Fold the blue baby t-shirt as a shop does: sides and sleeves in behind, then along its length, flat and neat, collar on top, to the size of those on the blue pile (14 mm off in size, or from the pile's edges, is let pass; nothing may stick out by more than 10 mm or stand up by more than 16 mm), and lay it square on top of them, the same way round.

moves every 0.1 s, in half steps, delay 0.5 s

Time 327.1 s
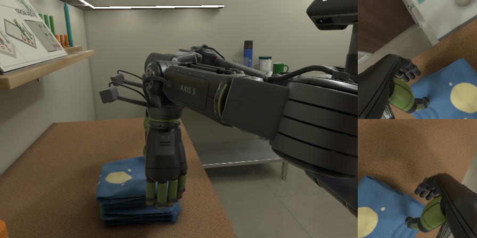C517 R478573412496587450488549586053t515513625i521581625m504581625r487582621l472584609e516521481 L483574375483587546488452587051t515486625i521420626m504421625r487420622l472418609e534523316

R506462541501492502500 L511468490500506500500
R509462547501490502500 L513468490500506500500
R512462549500488500500 L515466490500510500500l500501501e514482491
R514462553502488499500e530480539 L516464492500512500500e517472494
R515462555503488501500e536472538 L518464491498512501500l500500501e520466495
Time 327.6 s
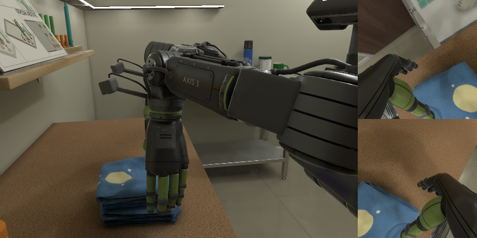C517 R479565419499587451484548586096t515489623i521605625m504606626r487607622l472601604e519519487 L484569372484587546490452587096t515511623i521398625m504394625r487395622l472397603e536520314

R518464556503486501500e537480540 L521466492498512501500l500499499e519472493
R518466558502486499500e539482539 L523468493497514499500e516482492
R516466557500486500500e538486537 L523470493497514499500e517478494
R516468557501488502500e533496537 L523472493498514501500e522472494
R518470556503488501500e534494535 L524474495498514501500e521478492
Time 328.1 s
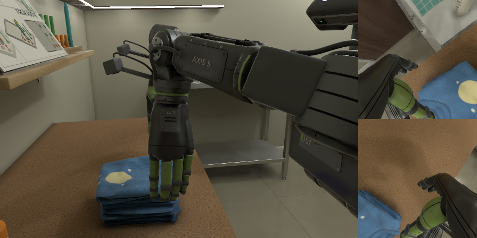C517 R481556431503587451476548585096t515488623i521606624m504606626r487607622l472605602e525516496 L487561370488587547497452588096t515512623i521398626m504394625r487394621l472397603e540516312

R519472553502488499500e537490531 L525476497500514500500e515488490
R518474551502488499500e534496530 L524478495500514500500
R516476548503488501500e533498527 L524480495500514500500
R514480544501488502500e534496524 L525482497498512501500
R516482539500490500500e528500522 L523484498498512501500
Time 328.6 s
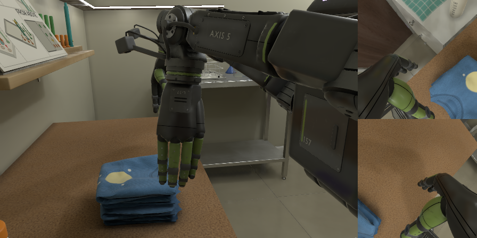C517 R486546449509588453464546581096t515488623i521606624m504606626r487607622l472605602e537511509 L494552368494588547510454588096t515512623i521398626m504394625r487394621l473399604e546508310

R514484535500492500500 L521486497500510500500
R511488528500494500500 L516490497499508498500
R509490520502496499500e515500508 L513494498499506498500
R507492510e510494502 L509496500500504500500
R504496503501498502500
